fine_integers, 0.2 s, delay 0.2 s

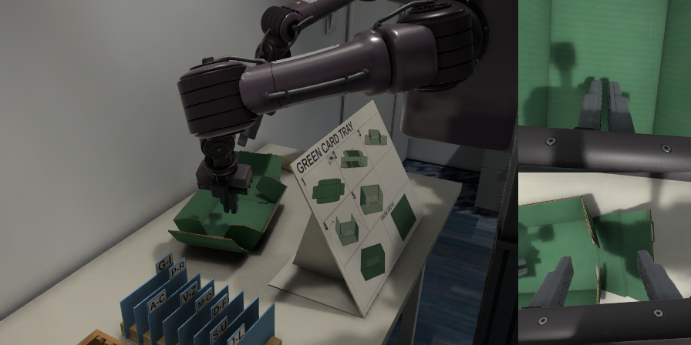R 535 -84 158, 25 16 -95, 16 -98 -13, 66. L 489 86 56, 7 -34 -94, -98 -19 0, 6. Base. Camera -31 957 614, 41 -81 -42, -89 -45 -1
53473,-8370,15797,-29592,-2164,-4029,6559,48921,8584,5623,22327,-18396,4034,612,0,0,0

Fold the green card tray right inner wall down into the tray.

56153,-14305,14150,-29220,-2607,-8396,4462,48025,12901,10421,23555,-19380,1572,7492,-18,0,4
